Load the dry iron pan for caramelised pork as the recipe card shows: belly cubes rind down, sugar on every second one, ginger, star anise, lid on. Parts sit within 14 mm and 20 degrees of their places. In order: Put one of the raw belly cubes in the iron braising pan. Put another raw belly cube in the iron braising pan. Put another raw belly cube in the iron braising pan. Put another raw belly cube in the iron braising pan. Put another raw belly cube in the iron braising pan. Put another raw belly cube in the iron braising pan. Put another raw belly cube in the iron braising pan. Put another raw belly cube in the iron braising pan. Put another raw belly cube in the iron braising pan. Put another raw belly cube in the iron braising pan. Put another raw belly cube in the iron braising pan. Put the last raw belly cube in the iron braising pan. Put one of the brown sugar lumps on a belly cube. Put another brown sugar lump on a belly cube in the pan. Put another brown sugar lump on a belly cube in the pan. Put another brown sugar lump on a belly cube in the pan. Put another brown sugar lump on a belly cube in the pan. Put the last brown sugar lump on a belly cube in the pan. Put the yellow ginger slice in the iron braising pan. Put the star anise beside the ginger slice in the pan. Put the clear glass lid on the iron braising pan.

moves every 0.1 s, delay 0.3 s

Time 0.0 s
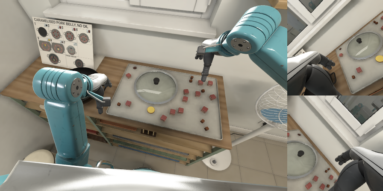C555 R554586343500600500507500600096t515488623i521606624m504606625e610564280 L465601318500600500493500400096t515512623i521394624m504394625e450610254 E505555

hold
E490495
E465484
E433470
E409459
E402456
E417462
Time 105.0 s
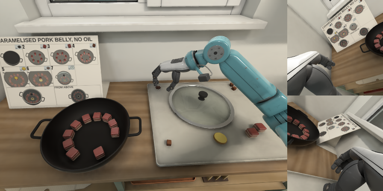C542 R523580356481598510414478546039t515520625i521574626m504574625e604571303 L398543253500600500544500410096t515512623i521394624m504394625e375546192 E474542

R546500489500516500500
R554500485500518500500
R559501480499519499500
R559502477499520499500
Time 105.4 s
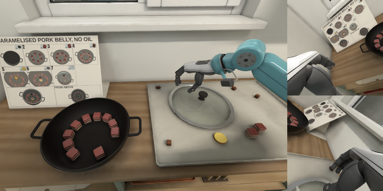C542 R544580355484598514427479565039t515520625i521574626m504574625e619565289 L398543253500600500544500410096t515512623i521394624m504394625e375546192 E474542

R558502473499519499500
R556503470498518499500
R554504467498518499500
R552505465499518499500
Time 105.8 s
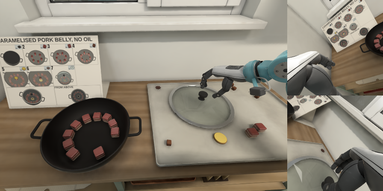C542 R567580347488597519448478582039t515520625i521574626m504574625e620580271 L398543253500600500544500410096t515512623i521394624m504394625e375546192 E474542

R550507464499517499500
R548509463499515500500
R541512467499513500500
R532514472499511500500
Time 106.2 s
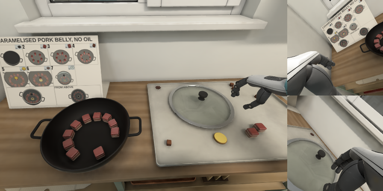C542 R591581334493598521471478593039t515520625i521574626m504574625e616590254 L398543253500600500544500410096t515512623i521394624m504394625e375546192 E474542

R520515481499507500500
R511514490499504500500
R505510496
hold
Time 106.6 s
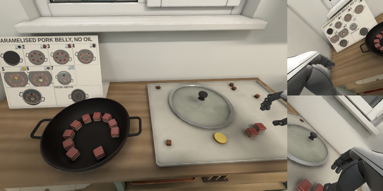C542 R609585321497598522490478597039t515520625i521574626m504574625e610595239 L398543253500600500544500410096t515512623i521394624m504394625e375546192 E474542

hold
hold
R498506504
R498512508
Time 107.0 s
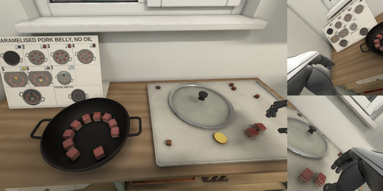C542 R612588318498598521493479598039t515520625i521574626m504574625e606597236 L398543253500600500544500410096t515512623i521394624m504394625e375546192 E474542

R497519511
R497524512
R497524510
R499521506t500504500i500495500m500497500e487509498
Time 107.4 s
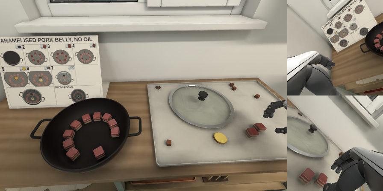C542 R611591319498598521493479598039t515520625i521574626m504574625e605598236 L398543253500600500544500410096t515512623i521394624m504394625e375546192 E474542

R499516502t500506500i500493500m500495500e489507498
R500511500t500506500i500493500m500495500
R500505500t500505500i500492499m500495500
Rt500502500i500495499m500495500
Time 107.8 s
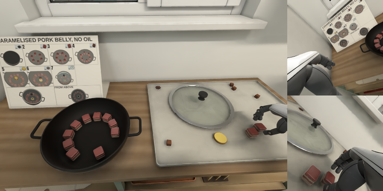C542 R610601323498598521493479598038t515520625i521573626m504573625e601601235 L398543253500600500544500410096t515512623i521394624m504394625e375546192 E474542

R500501500t500500499i500498499m500495500
R500499500t500503499i500497499m500499500
R500491500t500508498i500494499m500499499
R499478500500499500500t501514497i500492498m500498498
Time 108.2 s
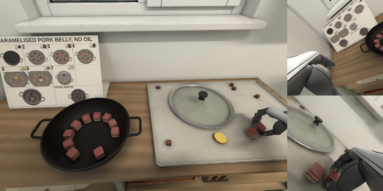C542 R610603324498598521493479598027t515525625i521566626m504567625e599602235 L399543253500600500544500410096t515512623i521394624m504394625e375546192 E474542

R491464501500494500500t501516496i499490497m500497498
R481455502500489500500m500496499
R465460502500481500500t502514497
R452470502500473500500
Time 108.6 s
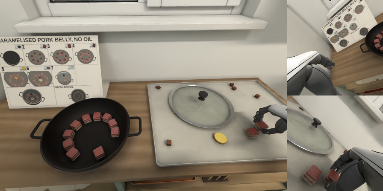C542 R610599323498598521493479598025t515525624i522565626m504566625e602601236 L399543253500600500544500410096t515512623i521394624m504394625e375546192 E474542

R446482502500469500500
R444490502500468500500e509491528
R444496501500467500500
R444498500500467501500
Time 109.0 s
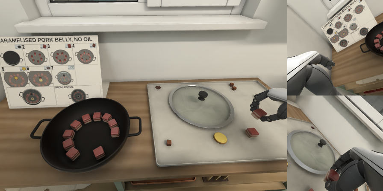C542 R596583324493598520467479592023t515526624i521564625m504566625e612594246 L399543253500600500544500410096t515512623i521394624m504394625e375546192 E474542

R444500499500468501500
R443500498500468501500
R443500497500467501500
R443500496500467501500
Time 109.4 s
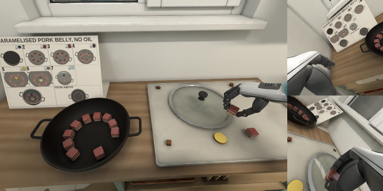C542 R572580324486598514429480567023t515526624i521564625m504566625e616589258 L398543253500600500544500410096t515512623i521394624m504394625e375546192 E474542

R444500495500468502500
R445499494500469502500
R455500495500474501500e501455541
R467500496500481501500e497464532
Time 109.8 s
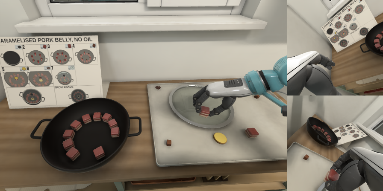C542 R548580322481598505406481527023t515526624i521564625m504566625e619580274 L398543253500600500544500410096t515512623i521394624m504394625e375546192 E474542

R472500497500484502500e486491528
R470500497500484502500e469520531
R460500494500478502500e446536539
R449500491501471501500
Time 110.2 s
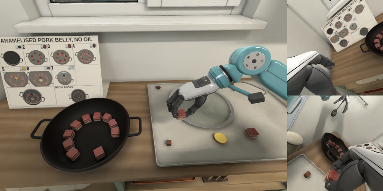C542 R529580319481598497402481490023t515526624i521564625m504566625e619563291 L398543253500600500544500410096t515512623i521394624m504394625e375546192 E474542

R444500488501468501500
R444500486501468500500e425506535
R445499485501469500500
R445499485500469500500
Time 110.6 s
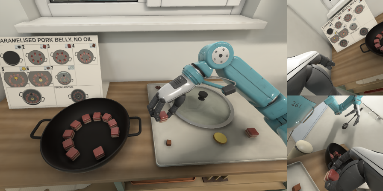C542 R513580316481598491411479459023t515526624i521564625m504566625e598573307 L398543253500600500544500410096t515512623i521394624m504394625e375546192 E474542

R445500484500468501500
R445501482500468501500e425482506
R446503480500469501500e431470503
R448504481501471500500e434462497
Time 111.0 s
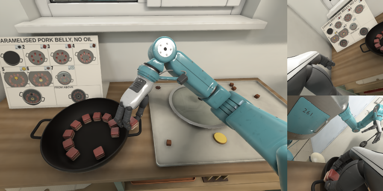C542 R490580309488598483439479423023t515526624i521564625m504566625e564574319 L398543253500600500544500410096t515512623i521394624m504394625e375546192 E474542

R455506483501475501500e440464491
R463509485501479501500e450470486
R476511490500486501500e465480488
R486511495500492501500e481488491
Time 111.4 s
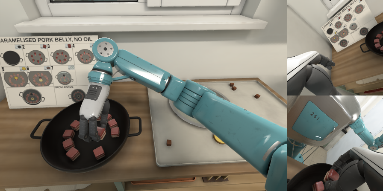C542 R467581301496598479481479404023t515526624i521564625m504566625e534563319 L398543253500600500544500410096t515512623i521394624m504394625e375546192 E474542

Re492496497
R498502500
hold
R500500500
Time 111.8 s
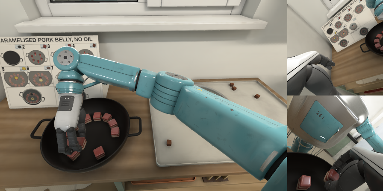C542 R456586296501598478504478402023t515526624i521564625m504566625e518554314 L398543253500600500544500410096t515512623i521394624m504394625e375546192 E474542

hold
R500503500
R500509500e501497502
R500518500e501500501
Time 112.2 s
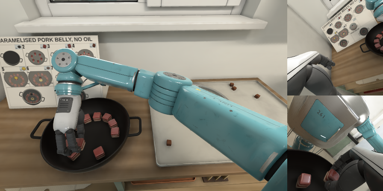C542 R455586296500598479504479402023t515526624i521564625m504566625e517554314 L398543253500600500544500410096t515512623i521394624m504394625e375546192 E474542

R500525501e500507499
R500529500
R500526500
R500520500
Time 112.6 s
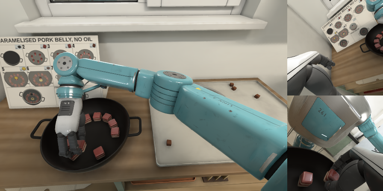C542 R455590296500598479504479402023t515526624i521564625m504566625e518553314 L398543253500600500544500410096t515512623i521394624m504394625e375546192 E474542

R500513500
R500508499t500507498i500496499m500498499e499499500
R500504500501500499500t500499500i500499500m500499500e499497501
Ri500501500m500501500e499498500
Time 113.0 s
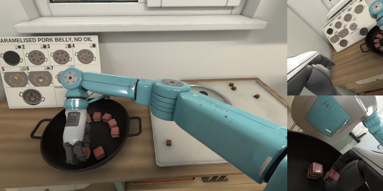C542 R455601296500598479504479402023t515526624i521564625m504566625e518559313 L398543253500600500544500410096t515512623i521394624m504394625e375546192 E474542

R500501500500500500500t500499500i500502500m500502500
R500495500t500499500i500502500m500503500
R500485500t500498500i500503500m500503500
R505471501500501500500t500496500i500505500m500504500
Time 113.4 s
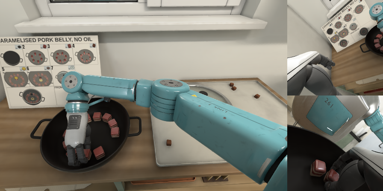C542 R455603296501598479504479402026t515524625i521565626m504566625e518558313 L398543253500600500544500410096t515512623i521394624m504394625e375546192 E474542

R513459502501504500500t500498500m500504500
R528457504502508500500t500497500i500505500m500504500e539484524
R543464506503513500500i500503500e560488527
R555476507503517499500e573494523
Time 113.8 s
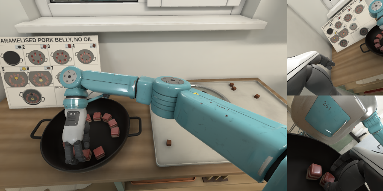C542 R456597296501598479503479402032t515522625i521569626m504570625e519556314 L398543253500600500544500410096t515512623i521394624m504394625e375546192 E474542

R561486508503518499500e579498515
R563494508503519499500m501500500e581499506
R563498509503519498500e581498497
R563500509503519498500e580497488
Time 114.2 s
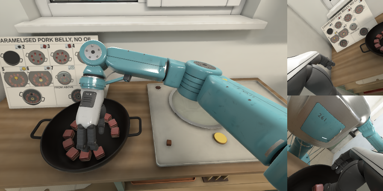C542 R472582299497599484486484402039t515520624i521574626m503574625e542551325 L398543253500600500544500410096t515512623i521394624m504394625e375546192 E474542

R563501509503519498500e577495480
R562501508502519497500e574492472
R562500508502519497500
R562500509503519497500
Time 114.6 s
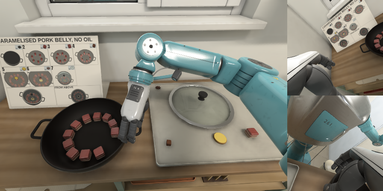C542 R499580303495600491459490409039t515519624i521574626m504574625e576550324 L398544253500600500544500410096t515512623i521394624m504394625e375546192 E474542

R562501509503519496500
R562501509502519496500
R562500509502519496500
R561500509502519496500
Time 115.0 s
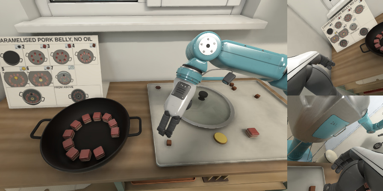C542 R525580307496600497435495424039t515519624i521574626m504574625e607546309 L399543253500600500544500410096t515512623i521394624m504394625e375546192 E474542

R561500509502519495500
R561500509502519495500e519486447
R561501509502519495500e513489452
R561503509502518495500e508491459
